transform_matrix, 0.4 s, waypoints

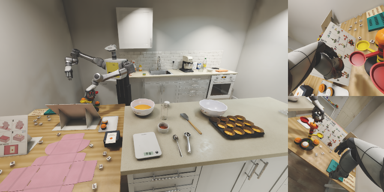R 581 -291 378, 0 0 -100, 82 57 0, 74, tips 11 6 134, 26 95 135, 7 96 135, -11 44 71. L 719 143 243, -1 0 -100, -91 41 0, 45, tips 13 -20 134, 26 -81 136, 7 -82 135, -11 -45 66. Base. Camera 1552 1125 779, -83 -37 -41, -40 92 -1
right matrix: -0.572 0.820 0.000 0.581 0.820 0.572 -0.005 -0.291 -0.004 -0.002 -1.000 0.378; gripper: 0.074; thumb: 0.011 0.006 0.134; index: 0.026 0.095 0.135; middle: 0.007 0.096 0.135; ring: -0.011 0.044 0.071
left matrix: -0.405 -0.914 -0.005 0.719 -0.914 0.405 -0.002 0.143 0.004 0.004 -1.000 0.243; gripper: 0.045; thumb: 0.013 -0.020 0.134; index: 0.026 -0.081 0.136; middle: 0.007 -0.082 0.135; ring: -0.011 -0.045 0.066
base: 0.000 0.000 0.000

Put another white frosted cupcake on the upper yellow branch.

right matrix: -0.561 0.828 0.002 0.582 0.828 0.561 -0.002 -0.291 -0.003 0.000 -1.000 0.379; index: 0.026 0.096 0.135; ring: -0.011 0.043 0.071
left matrix: -0.577 -0.817 0.000 0.716 -0.817 0.577 0.001 0.045 -0.001 0.000 -1.000 0.258; gripper: 0.030; thumb: 0.013 -0.024 0.134; index: 0.026 -0.079 0.135; middle: 0.007 -0.079 0.135
base: 0.000 0.000 -0.001
